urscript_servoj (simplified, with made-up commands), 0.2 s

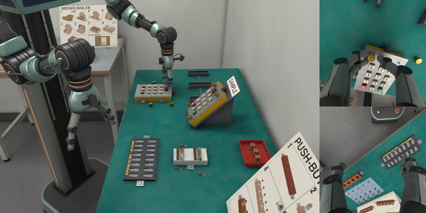R joints 14 -7 100 -7 -114 -91, 476 -203 202, 0 0 -100, 0 100 0, 126, tips 0 -75 146, 12 74 147, -12 74 147. L joints -21 34 100 32 -78 145, 309 403 53, 0 0 -100, 76 -65 0, 19, tips 0 19 146, 12 -17 146, -12 -17 147. Torso joints 889. Base. Camera 1031 -570 679, -53 66 -54, 79 61 -4
right: servoj([0.2393, -0.1149, 1.7505, -0.1223, -1.9890, -1.5932])
right: rq_move(0)
right: set_thumb([0.000, -0.075, 0.146])
right: set_index([0.012, 0.074, 0.147])
right: set_middle([-0.012, 0.074, 0.147])
left: servoj([-0.3598, 0.5918, 1.7491, 0.5602, -1.3591, 2.5336])
left: rq_move(217)
left: set_thumb([0.000, 0.019, 0.146])
left: set_index([0.012, -0.017, 0.146])
left: set_middle([-0.012, -0.017, 0.147])
set_torso([0.889])
set_base([0.000, 0.000, 0.0000])

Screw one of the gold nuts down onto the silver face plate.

left: servoj([-0.3545, 0.5897, 1.7412, 0.5607, -1.3593, 2.8515])
left: set_thumb([0.000, 0.018, 0.146])
left: set_index([0.012, -0.018, 0.146])
set_base([0.000, 0.000, 0.0004])
